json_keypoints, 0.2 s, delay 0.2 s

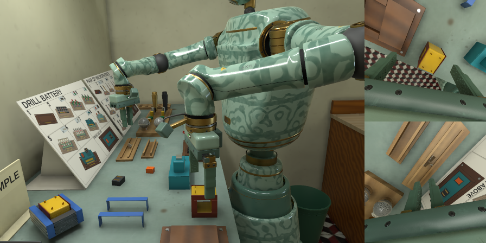R 531 -108 901, -2 1 -100, 78 62 -1, 17. L 379 400 901, 0 0 -100, 0 -100 0, 110. Base. Camera 528 912 1198, -20 -94 -29, -97 22 -3
{"right": {"points": [532.8, -109.0, 1021.3, 516.6, -119.6, 901.4, 545.3, -96.7, 901.1]}, "left": {"points": [378.7, 399.4, 1021.0, 378.6, 334.6, 900.9, 378.6, 464.6, 901.0]}, "base": [0.0, 0.0, 0.000]}

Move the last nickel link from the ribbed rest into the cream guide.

{"right": {"points": [541.0, -87.3, 1018.7, 529.0, -101.6, 898.7, 549.6, -71.3, 898.6]}, "left": {"points": [378.7, 399.9, 1020.8, 378.6, 334.9, 900.7, 378.6, 464.9, 900.8]}, "base": [0.0, 0.1, 0.000]}
